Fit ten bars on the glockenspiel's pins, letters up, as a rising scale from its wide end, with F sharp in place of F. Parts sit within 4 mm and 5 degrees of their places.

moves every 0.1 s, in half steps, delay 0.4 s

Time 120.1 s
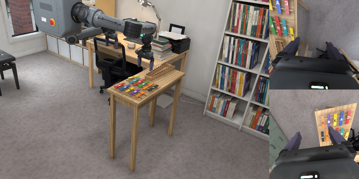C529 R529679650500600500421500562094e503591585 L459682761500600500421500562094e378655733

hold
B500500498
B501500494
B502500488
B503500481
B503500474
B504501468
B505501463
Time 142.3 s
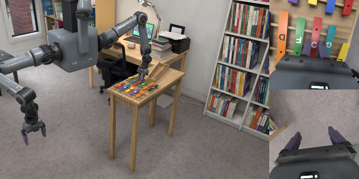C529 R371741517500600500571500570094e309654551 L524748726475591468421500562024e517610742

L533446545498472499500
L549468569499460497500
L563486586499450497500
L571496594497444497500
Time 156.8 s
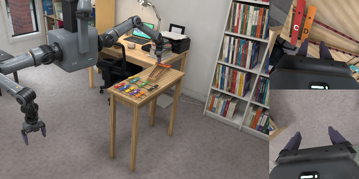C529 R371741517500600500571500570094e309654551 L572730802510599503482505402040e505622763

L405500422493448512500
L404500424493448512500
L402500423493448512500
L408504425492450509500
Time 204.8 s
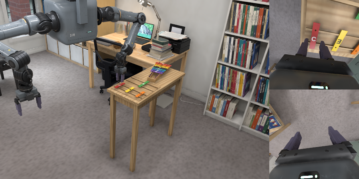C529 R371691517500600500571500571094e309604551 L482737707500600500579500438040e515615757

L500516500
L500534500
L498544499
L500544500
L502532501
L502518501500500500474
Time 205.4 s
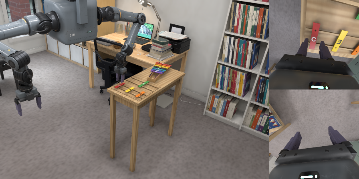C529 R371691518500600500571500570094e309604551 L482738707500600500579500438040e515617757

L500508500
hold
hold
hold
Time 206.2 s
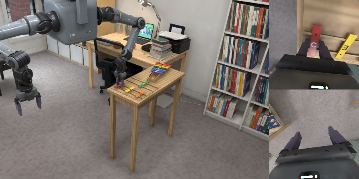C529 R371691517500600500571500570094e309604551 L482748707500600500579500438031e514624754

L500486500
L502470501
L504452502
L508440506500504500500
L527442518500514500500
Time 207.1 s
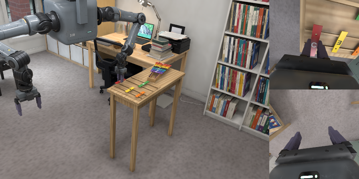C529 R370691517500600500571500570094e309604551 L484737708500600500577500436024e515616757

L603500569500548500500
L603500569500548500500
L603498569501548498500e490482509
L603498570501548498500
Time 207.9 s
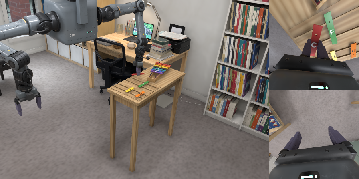C529 R371691517500600500571500570094e309604551 L523731735500600500523500403024e511593763

L591500561500544500500
L576506550500536500500
L558514538501526498500
L534522523501516498500
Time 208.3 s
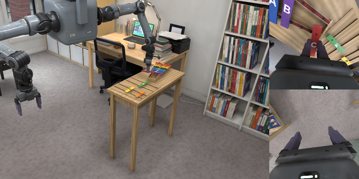C529 R371691517500600500571500570094e309604551 L546731751500600500486500401024e512594762

L519524512501508498500
L507518503
L502508501
hold
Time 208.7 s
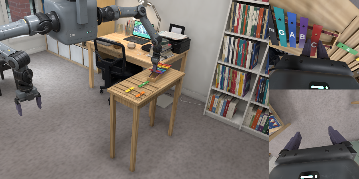C529 R371691517500600500571500570094e309604551 L561733761500600499463499407024e515602760

L500500500500502500500
hold
hold
L500500500
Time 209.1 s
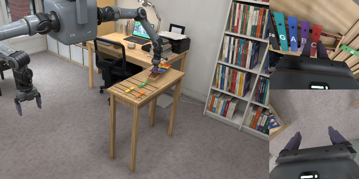C529 R371691517500600500571500570094e309604551 L562737762501600500461500408024e515606759

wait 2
L500502500
L499504502502498501500
L497508501
L501510498500500500500
L500510500
L500508500
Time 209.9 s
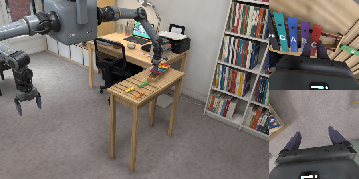C529 R371691517500600500571500570094e309604551 L562737762500600500460500408024e515607759

L500508500
L500508500
L500508500
L500508500
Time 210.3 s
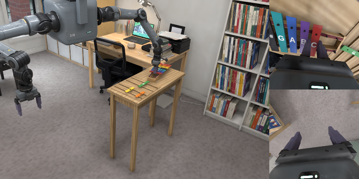C529 R371691517500600500571500570094e309604551 L562739762500600500461500408024e516608758

hold
hold
hold
L500500500500500500510
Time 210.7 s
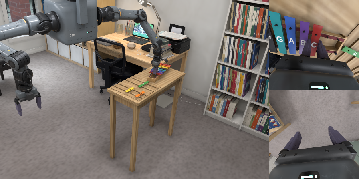C529 R371691517500600500571500570094e309604551 L562741762500600500461500408024e516610757

L500500500500500500504
L500494500
L500482500
L500468500
L501458498500502500500
L493456482500512500512
L481466457500526500500
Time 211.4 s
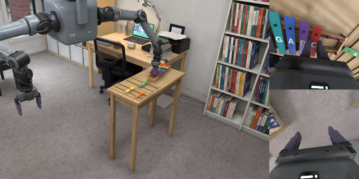C529 R370691517500600500571500570094e309604551 L562741762500600500461500408024e516610757

L469480430500542500500
L461492405500556500500
L452500388499564502500
L451502381499570502500
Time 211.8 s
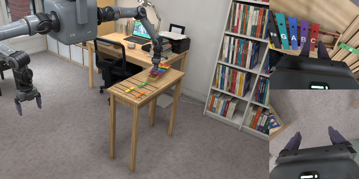C529 R371691518500600500571500570094e309604551 L561732760500600500457500410028e515602760

L451500381500570500500
L449500380500570500500
L449500380499570502500
L449502380499570502500
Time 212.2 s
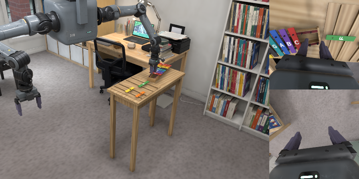C529 R371691517500600500571500570094e309604551 L553730740500600500425500434040e514599760

L449502380500570500500
L449500380500570500500e522558455
L452502388500568500500
L459506397500562500500
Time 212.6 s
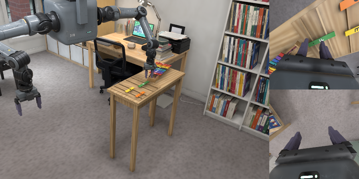C529 R371691518500600500571500570094e309604551 L542730714500600500402500483040e517605757

L463516419502548501500
L475526441500534500500
L486530466500520500500
L492526488500508500500
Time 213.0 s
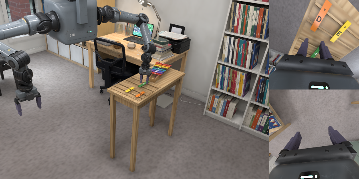C529 R371691517500600500571500570094e309603551 L532730688500600500407500536040e521618748

L497516497
L500506500
hold
hold
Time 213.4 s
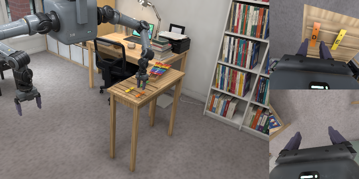C529 R371691517500600500571500570094e309603551 L526735674500600500420500561040e523629738

L500500500
hold
hold
L500516500
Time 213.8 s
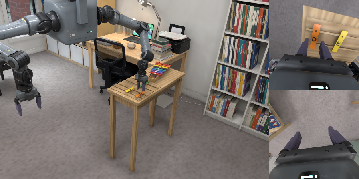C529 R371691517500600500571500570094e309603551 L526737673500600500421500561040e523630737

L500534500
L498544499
L500544500500502500500
L499532502
L499518502500500500474
L500508500
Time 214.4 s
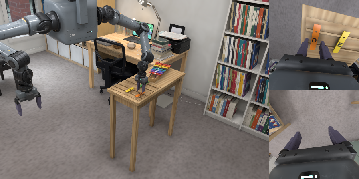C529 R371691517500600500571500570094e309603551 L526741673500600500421500561040e523632736

hold
hold
L500500500
hold
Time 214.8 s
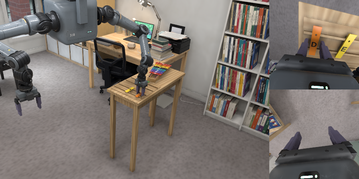C529 R371691517500600500571500570094e309603551 L525748673500600500421500562040e522635734

hold
hold
L500498500
L500486500
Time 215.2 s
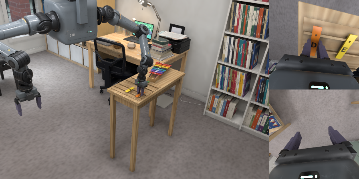C529 R371691517500600500571500570094e309603551 L525748673500600500421500562024e522636734

L502470501
L503452503500498500500
L505440509500494500500
L513442530500480500500
L522452555500464500500
L533470584499446502500
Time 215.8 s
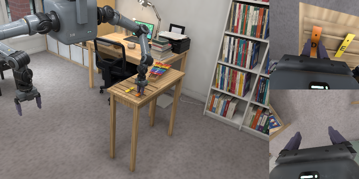C529 R370691517500600500571500570094e309603551 L525745673500600500421500562024e522634735

L544488604499432502500
L550498615500426500500
L550500617500424500500
L550500617500424500500
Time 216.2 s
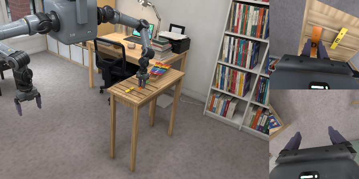C529 R371691517500600500571500570094e309603551 L528733680501600500413501549024e522624743

L551500618500422500500
L551500620500422500500
L549498619500424500500
L547498614501426498500
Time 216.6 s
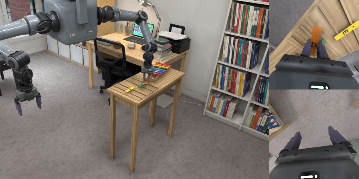C529 R371691517500600500571500570094e309603551 L538731705500600500400500495024e518610755

L545500607501430498500
L538506588500442500500
L528514567500456500500
L516522539500474500500
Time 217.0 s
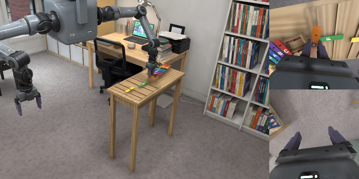C529 R371691517500600500571500570094e309603551 L549731731499600500420499439024e515601759

L507524518503488499500
L504518506503494499500
L501510503500498500500
L500504500
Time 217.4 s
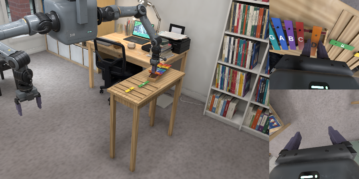C529 R371691518500600500571500570094e309603551 L558733751500600499455499411024e515601760

hold
hold
L500500500
L500504500
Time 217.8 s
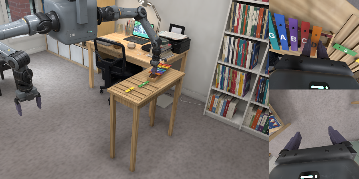C529 R371691517500600500571500570094e309603551 L559737754500600500461500408024e515605759

L499508502
L500508500
L500508500
L500510500
L498510499
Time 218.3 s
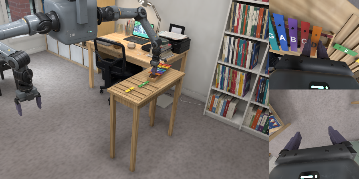C529 R371691517500600500571500570094e309603551 L559738754500600500460500408024e515605759

L498508499
L500508500
L502508501
L500506500
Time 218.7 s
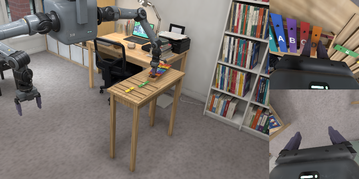C529 R371691517500600500571500570094e309603551 L558740754500600500460500408024e516607758

L500502500
hold
hold
L500502500500500500510
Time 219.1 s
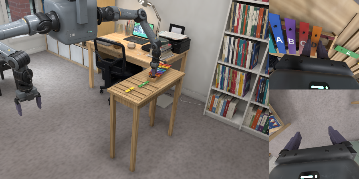C529 R371691517500600500571500570094e309603551 L558741754500600500460500408024e516609758

L500502500500500500504
L500496500
L500484500
L501468503
L498456499500502500500
L487456486500512500512
L474464469500526500500
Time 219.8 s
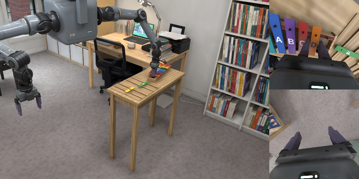C529 R370691517500600500571500570094e309603551 L558741753500600500460499408034e516609758

L457478449500542500500
L441492431500556500500
L430500420500566500500
L425502416499570502500
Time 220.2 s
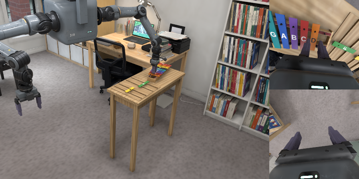C529 R371691518500600500571500570094e309603551 L557733753500600500457500410028e515601760

L425500416499570502500
L425500416500570500500
L425502416500570500500
L424502415499570502500
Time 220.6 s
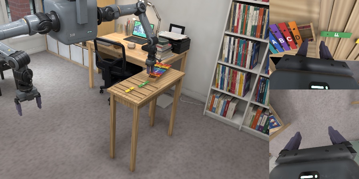C529 R371691517500600500571500570094e309603551 L545730738501600500425501434040e514595761

L425500416499570502500
L427500416500570500500
L431502418500566500500
L436506427500560500500e513560471
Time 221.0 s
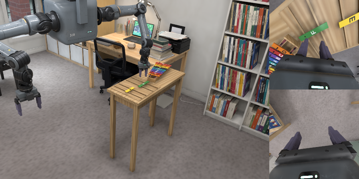C529 R371691517500600500571500570094e309603551 L529730719500600500401500483040e515599760

L447516440500550500500
L465526459500536500500
L477530477500520500500
L491524490500508500500
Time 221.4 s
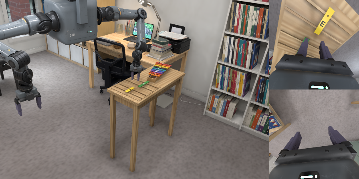C529 R371691517500600500571500570094e309603551 L513730701500600500407500536040e517610757

L497516497
hold
hold
hold
